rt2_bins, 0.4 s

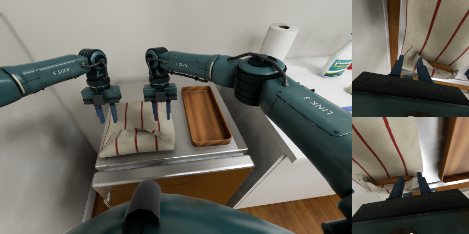R 525 -24 924, -29 2 -96, -5 -100 0, 35. L 537 170 928, -27 3 -96, -6 -100 -1, 35. Base. Head -9 46. Camera 109 -12 1352, 68 -11 -72, -15 -99 0

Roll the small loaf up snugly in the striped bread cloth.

0 196 121 114 123 39 128 174 196 128 115 124 39 128 175 128 128 128 128 128
